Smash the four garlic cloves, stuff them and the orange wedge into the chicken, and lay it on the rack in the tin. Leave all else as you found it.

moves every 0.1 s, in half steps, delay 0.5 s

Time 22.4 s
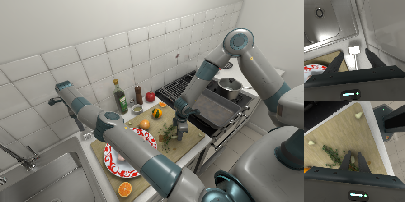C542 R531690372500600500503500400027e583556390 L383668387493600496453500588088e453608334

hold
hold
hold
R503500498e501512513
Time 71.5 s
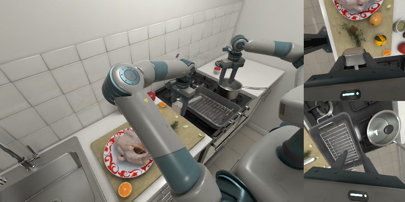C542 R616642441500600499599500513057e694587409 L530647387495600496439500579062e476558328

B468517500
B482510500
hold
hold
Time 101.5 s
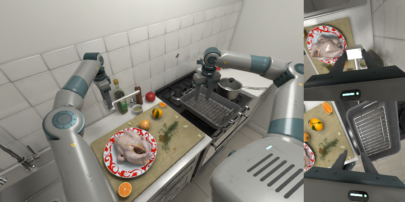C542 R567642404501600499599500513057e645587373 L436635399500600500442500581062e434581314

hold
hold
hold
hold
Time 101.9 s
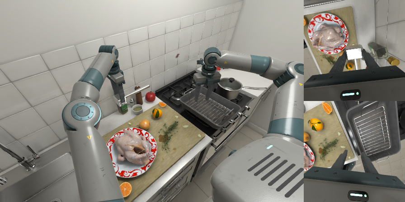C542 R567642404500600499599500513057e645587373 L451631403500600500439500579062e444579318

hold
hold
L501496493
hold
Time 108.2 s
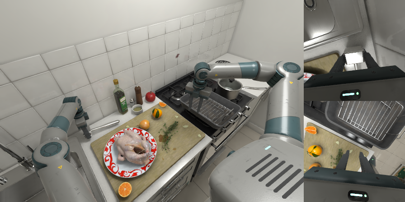C542 R556659398500600499579499439041e638588378 L387693386498600498453501588064e409614304

R482532487501542502500 L500444496
R484532488500542500500 L502412495501502502500
R484530488500542500500 L504398486500506500506
R487528489500538500500 L507400467500518500500e483436469
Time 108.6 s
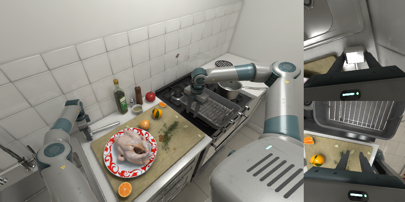C542 R553665396500600500559499419041e636588379 L387696386498600498453501588070e410615305

R487524489503532501500 L509414447499530498505
R488518491503526501500 L511436430499540498500
R491514491500520500500 L512454422501544497505
R494508494500512500500 L514464422501544497500
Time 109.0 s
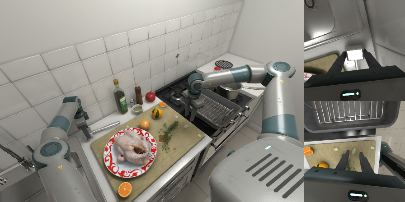C542 R550672394500600499536499407041e632589381 L387685385497600498454500589070e409608303

R498502497500506500500 L514468422499544498506
L515468423499546498500
L515468423499546498505
L515468423499546498500
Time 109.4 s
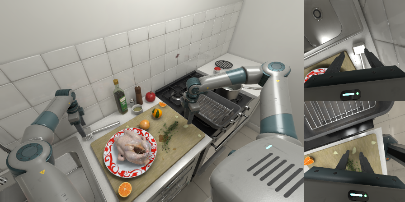C542 R548676393500600500517500401041e630589382 L388671377497600499471500596086e401597290

L515470423497546499505e477486437
L515470423496544497500e480486440
L515468423498544497505
L515468423498544497500
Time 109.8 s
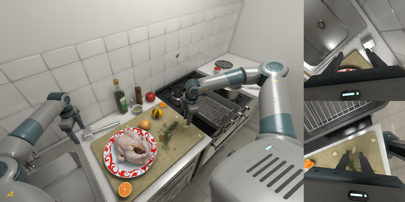C542 R547677392500600500513500401041e630589382 L390665363497600500499500600097e393593275

L514468422499546498506
L515468423499546498500
L515468423499546498505
L515468423497544499500
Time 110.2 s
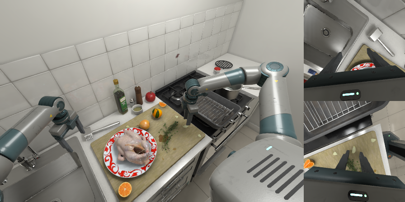C542 R547677392500600500513500401041e630590382 L393660350498600500527500596107e388591262

L515468423497544499505e493496442
L514468426497544499500e494496439
L515470428499542498503
L514474435499538498500
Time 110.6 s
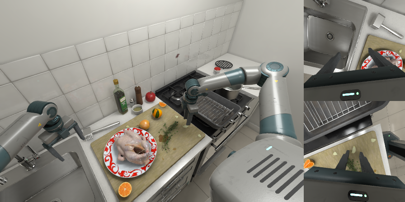C542 R547677392500600500513500401041e630590382 L395654336499600501554500584118e385590249

L512478443499532498500
L510480456497526499500
L508484466497520499500
L506490478
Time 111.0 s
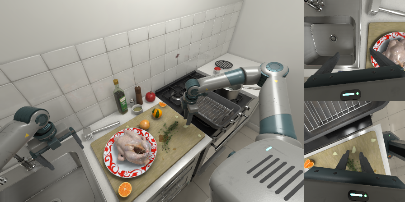C542 R547677392500600500513500401041e630590382 L397649323499600500575500566126e383590237

L503494489500506500500
L503498496500502500500
hold
hold
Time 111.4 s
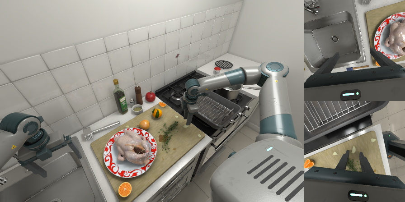C542 R547677392500600500513500401041e630590382 L399645313500600500587500550126e382591230

hold
hold
R503500501
L502496499
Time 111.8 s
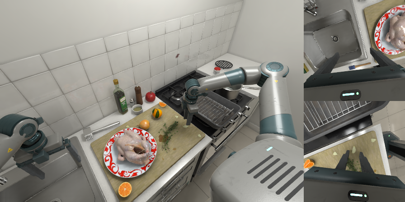C542 R547677392500600500513500401041e630590382 L399644311500600500588500547126e382592229

hold
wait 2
R501518497500500500496
R499536498e489512509
R499550498500500500496e488518511
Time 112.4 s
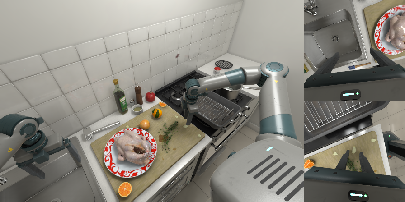C542 R547677393500600500513500401041e630590382 L399644311500600500588500547126e382591229

R497552499e486520512
R499550498501500502497e488522511
R499544498
R502528499
hold
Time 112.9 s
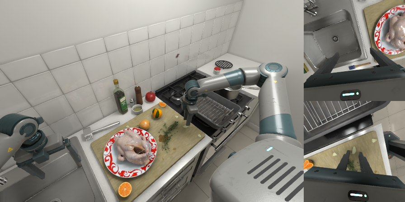C542 R547681393500600500513500401032e628592384 L399644311500600500588500547126e382592229

hold
hold
R502500499500500500496
hold
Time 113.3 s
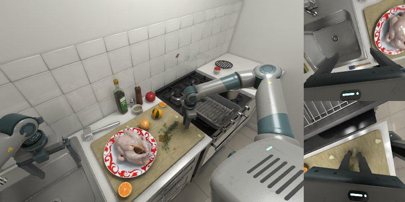C542 R547690393500600500513500401030e627595385 L399644311500600500588500547126e382591229

R502500499500500500496
hold
R502500499500500500496
hold
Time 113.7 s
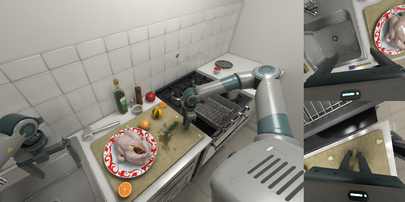C542 R547691393500600500513500401025e627595385 L399644311500600500588500547126e382591229

R502500499500500500496
hold
R501500497500500500496
hold
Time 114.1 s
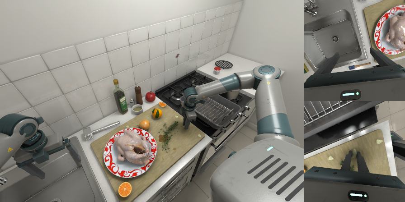C542 R547691393500600500513500401017e627595385 L399644311500600500588500547126e382591229

hold
R496474493
R486448487501502502500
R458432470501510506500
R434434452500518509500e457458501
R413438438500522512500e438454504
R403440433501524513500e427452504
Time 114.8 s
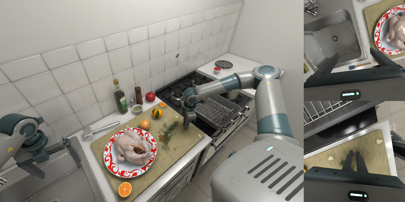C542 R547691393500600500513500401016e627595385 L399644311500600500588500547126e382591229

R398440428501526513500e421452503
R398440428501526513500e419450499
R398438428499526514500e416450494
R399438430499526514500e415450490 L503498498
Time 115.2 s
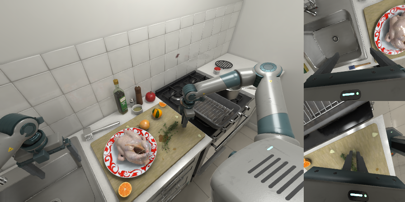C542 R539680387496600501505501400016e621588385 L400644311500600500588500547126e382592229

R398446428502526515500e408450487
R396456428502526515500e399452483
R392470425502526515500e389456477
R391482423503526514500e379460471
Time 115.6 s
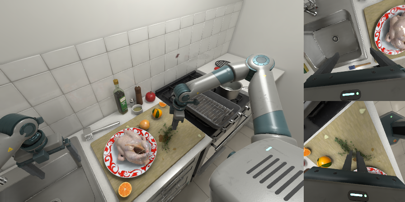C542 R520669375489599503489502401016e607578385 L399644311500600500588500547126e382592229

R392492425503526514500e376466466
R398498428505524513500e377472461
R409504436504522511500e389480461
R426512445503518510500e405490466
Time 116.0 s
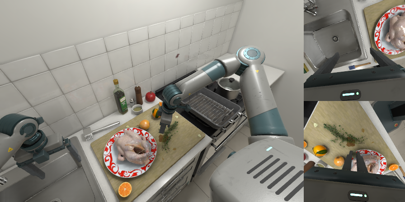C542 R501660362481598506473501404016e588568381 L399644311500600500588500547126e382591229

R451528465
R476542481500506504500
R494534494
hold
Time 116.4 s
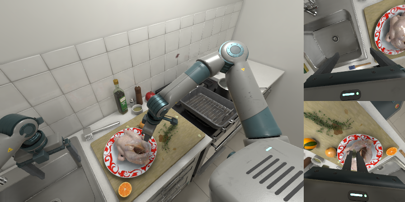C542 R481659349476596512458501409016e566562374 L399644311500600500588500547126e382591229

hold
hold
hold
hold
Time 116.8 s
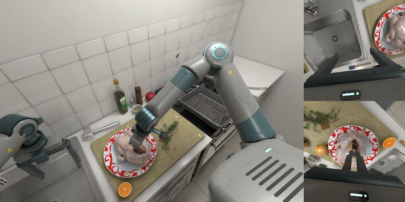C542 R472665344474595515451500413016e556564372 L399644311500600500588500547126e382591230

hold
hold
hold
R504500500
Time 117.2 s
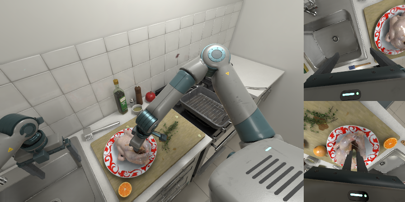C542 R472666343473595515451500413016e556564372 L399644311500600500588500547126e382591229

hold
hold
R504498500
hold
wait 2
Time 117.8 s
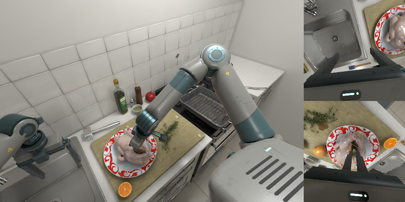C542 R472666344473595515451500413016e556564372 L399644311500600500588500547126e382591230

R499510498
R496520497
R496518497
R500508500501500502510
R503500501501500502509
hold
R502500499
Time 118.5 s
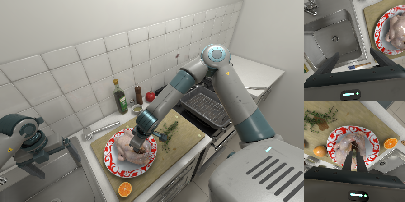C542 R472667344473595515451500413016e555565373 L399644311500600500588500547126e382591229

hold
hold
R503496501
R503474501
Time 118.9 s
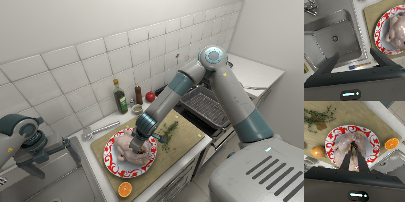C542 R471669344473595516451500413025e554566373 L399644311500600500588500547126e382591229

R508450502500502500503
R534442508497508499500e544468496
R565452519495516496504e564468501
R596472529493524492500
